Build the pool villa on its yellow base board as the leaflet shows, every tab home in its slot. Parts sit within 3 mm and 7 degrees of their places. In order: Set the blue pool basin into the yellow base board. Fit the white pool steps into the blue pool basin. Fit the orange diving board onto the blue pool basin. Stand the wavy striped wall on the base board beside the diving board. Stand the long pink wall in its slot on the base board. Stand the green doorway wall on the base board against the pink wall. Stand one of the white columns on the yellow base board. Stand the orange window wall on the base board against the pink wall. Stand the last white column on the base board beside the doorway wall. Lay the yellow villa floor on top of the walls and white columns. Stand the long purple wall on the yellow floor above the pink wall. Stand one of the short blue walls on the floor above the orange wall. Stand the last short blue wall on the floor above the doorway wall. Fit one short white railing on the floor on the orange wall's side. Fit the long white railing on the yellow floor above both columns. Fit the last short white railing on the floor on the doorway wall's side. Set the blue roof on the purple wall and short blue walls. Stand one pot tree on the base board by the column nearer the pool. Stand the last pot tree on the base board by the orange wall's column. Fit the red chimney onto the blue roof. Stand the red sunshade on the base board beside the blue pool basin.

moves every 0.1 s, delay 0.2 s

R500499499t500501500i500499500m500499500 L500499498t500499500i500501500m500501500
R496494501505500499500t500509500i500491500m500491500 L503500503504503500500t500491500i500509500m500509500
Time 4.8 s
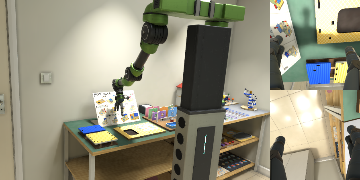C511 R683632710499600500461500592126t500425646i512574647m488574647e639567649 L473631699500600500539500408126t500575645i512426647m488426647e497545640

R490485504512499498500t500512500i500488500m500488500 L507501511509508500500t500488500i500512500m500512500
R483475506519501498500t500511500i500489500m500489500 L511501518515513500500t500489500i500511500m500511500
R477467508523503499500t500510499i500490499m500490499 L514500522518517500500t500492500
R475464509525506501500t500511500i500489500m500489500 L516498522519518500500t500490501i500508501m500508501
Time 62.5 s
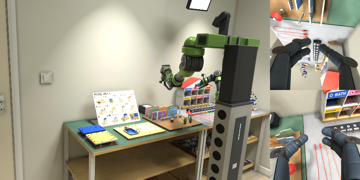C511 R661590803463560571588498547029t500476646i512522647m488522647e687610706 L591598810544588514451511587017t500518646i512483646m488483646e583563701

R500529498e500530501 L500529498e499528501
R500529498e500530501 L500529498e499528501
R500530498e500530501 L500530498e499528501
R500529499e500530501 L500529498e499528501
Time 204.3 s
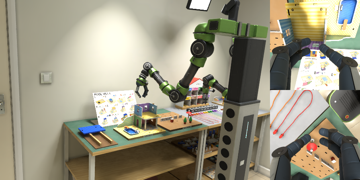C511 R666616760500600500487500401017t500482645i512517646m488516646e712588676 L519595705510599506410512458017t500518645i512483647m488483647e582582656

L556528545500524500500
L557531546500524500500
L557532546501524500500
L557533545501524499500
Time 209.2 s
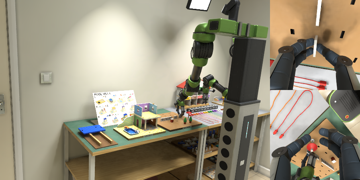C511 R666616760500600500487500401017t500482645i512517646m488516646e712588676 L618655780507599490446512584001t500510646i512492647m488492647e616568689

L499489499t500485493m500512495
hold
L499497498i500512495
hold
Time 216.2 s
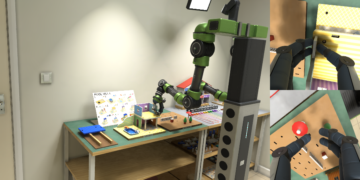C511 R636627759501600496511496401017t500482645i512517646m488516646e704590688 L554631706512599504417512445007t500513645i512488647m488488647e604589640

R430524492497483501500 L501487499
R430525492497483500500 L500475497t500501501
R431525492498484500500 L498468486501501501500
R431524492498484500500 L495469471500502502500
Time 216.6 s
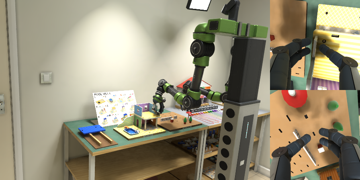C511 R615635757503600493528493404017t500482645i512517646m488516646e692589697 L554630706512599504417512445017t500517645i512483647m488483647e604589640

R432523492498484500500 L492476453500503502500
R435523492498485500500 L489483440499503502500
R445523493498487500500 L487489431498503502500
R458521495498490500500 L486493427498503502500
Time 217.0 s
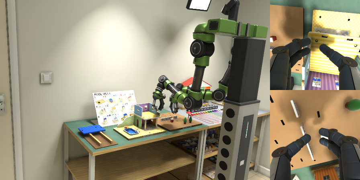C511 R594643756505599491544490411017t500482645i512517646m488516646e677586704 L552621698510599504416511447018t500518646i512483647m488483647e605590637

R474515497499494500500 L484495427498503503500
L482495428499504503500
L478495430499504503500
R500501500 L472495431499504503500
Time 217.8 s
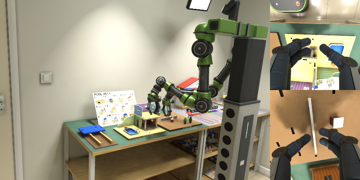C511 R580649755507599490553488416017t500482645i512517646m488516646e663580709 L536617656506600502412507453018t500518646i512483647m488483647e619589623

L447496447499503504500
L447496448499504504500
L449496452499504503500
L455496457499503503500
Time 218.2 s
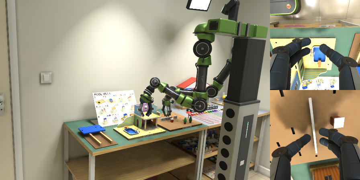C511 R580650755507599490553488416017t500482645i512517646m488516646e663580709 L520617641503600501410503456018t500518646i512483647m488483647e614590628

L468497470
R501499500 L482497482499501502500
hold
hold
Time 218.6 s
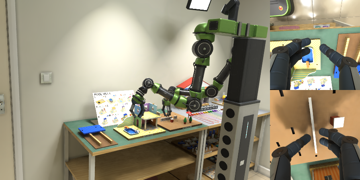C511 R580650755507599490553488416017t500482645i512517646m488516646e663580709 L506616629501600501409501459018t500518646i512483647m488483647e604590630

hold
hold
hold
hold
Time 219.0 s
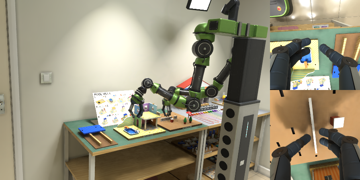C511 R580649755507599490553488416017t500482645i512517646m488516646e663580709 L505616628500600500409500459018t500518646i512483647m488483647e602590630

hold
R502499500
hold
L502499500
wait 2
R502507501500499500500
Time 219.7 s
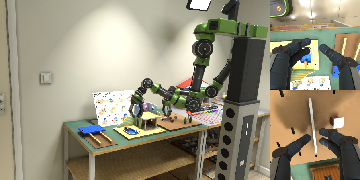C511 R580649755507599490553488416017t500482645i512517646m488516646e663580709 L505616628500600500409500459018t500518646i512483647m488483647e602590630

R502515502
R502520502
R502520501t500503500i500497500m500497500
R502515500i500496500m500496500
R502510499t500503500i500496500m500496500
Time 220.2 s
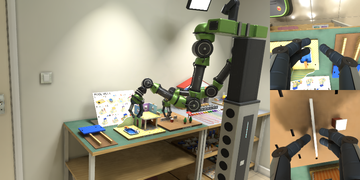C511 R580653756507599490554488417017t500482645i512517646m488516646e663580709 L505616628500600500409500459018t500518646i512483647m488483647e602590630

Rt500503500i500496500m500496500
R501500500t500503500i500496500m500496500
R501497500t500503500i500496500m500496500
R501494500t500503500i500495500m500496500
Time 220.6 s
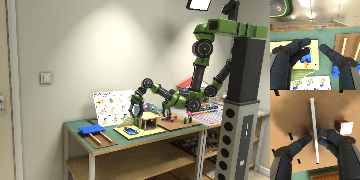C511 R580657756507599490554488417009t500486645i512513646m488512646e662580710 L505616628500600500409500459018t500518646i512483647m488483647e602590630

R501491500t500503500i500495500m500496500
R501489500t500499500i500495500m500495500
R501488500t500503499i500497499m500497499
R501487500t500511495i500492496m500493496
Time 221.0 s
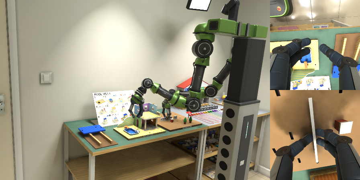C511 R580656756507599490554488417003t500489645i512508647m488509647e662580709 L505616628500600500409500459018t500518646i512483647m488483647e602590630

Rt500520490i500488493m500488493
Rt500520489i500486492m500486492
R502497499t500519490i500485492
Rt500517491m500485493
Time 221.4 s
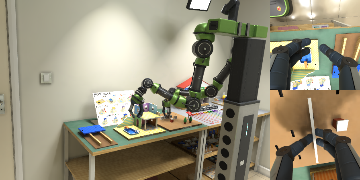C511 R580652756507599490554488417000t500490644i512507646m488507646e663580709 L505616628500600500409500459018t500518646i512483647m488483647e602590630

hold
R501499500
R501496500
R501484500
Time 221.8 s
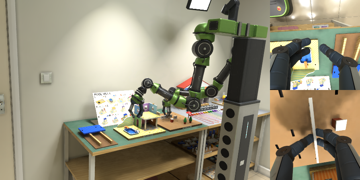C511 R580652756507599490554488417000t500491644i512507646m488507646e663580709 L505616628500600500409500459018t500518646i512483647m488483647e602590630

R501468499
R500451494
R500440488
R499438475
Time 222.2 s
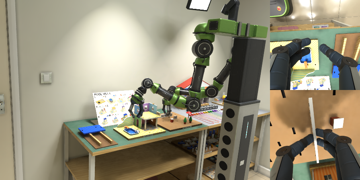C511 R580647756507599490554488417000t500491644i512507646m488507646e663580709 L505616628500600500409500459018t500518646i512483647m488483647e602590630

R498442463
R496453449
R494463440
R492472434
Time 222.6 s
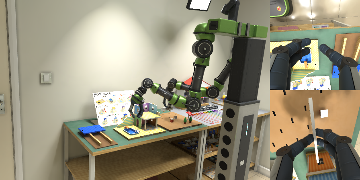C511 R579629748506599490554488417000t500491644i512507646m488507646e665581706 L505616628500600500409500459018t500518646i512483647m488483647e602590630

R489478431
R484480432
R477481433500500501500
R469481437
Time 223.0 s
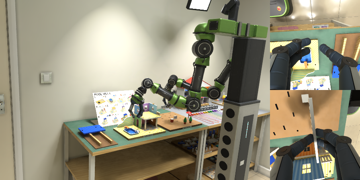C511 R575620729507599490554488417000t500491644i512507646m488507646e664582700 L505616628500600500409500459018t500518646i512483647m488483647e602590630

R463482441
R456482445
R452483449
R450490452
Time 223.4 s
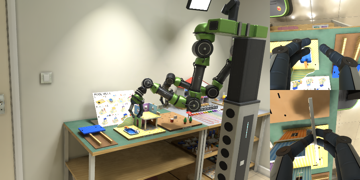C511 R565615710506599491554489417000t500491644i512507646m488507646e657579695 L505616628500600500409500459018t500518646i512483647m488483647e602590630

R452499455
R460515462
R469530471500501501500
R481540481
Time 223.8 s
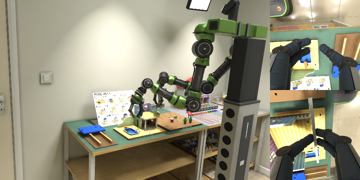C511 R549613697507599491554488417000t500491644i512507646m488507646e642570690 L505616628500600500409500459018t500518646i512483647m488483647e602590630

R490543489
R497532495500500501500
R499519498
hold
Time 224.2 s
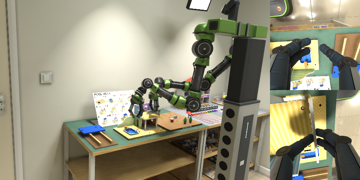C511 R542624691506599491553489416000t500491644i512507646m488507646e635563686 L505616628500600500409500459018t500518646i512483647m488483647e602590630

R501502500
Rt500516492i500484492m500484492
hold
hold
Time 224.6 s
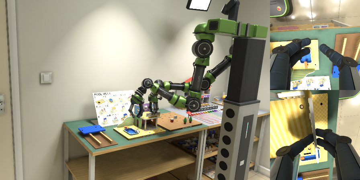C511 R542627690506599491553489416000t500491644i512507646m488507646e634562686 L505616628500600500409500459018t500518646i512483647m488483647e602590630

hold
R502499500
R503499500
hold
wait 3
